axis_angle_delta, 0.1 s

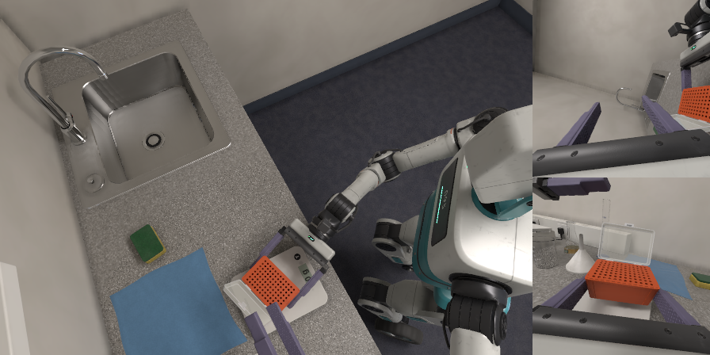R 480 295 73, 42 88 -24, 90 -43 0, 120. L 457 380 285, 73 -68 9, -22 -35 -91, 90. Camera 392 410 1003, 20 -38 -90, -94 -33 -7

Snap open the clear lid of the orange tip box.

right position: -0.5 0.6 -2.3; rotation: 0.15 0.17 0.97 0.3; gripper: 11.5
left position: 0.0 0.0 0.0; rotation: 0.46 0.23 -0.86 0.2
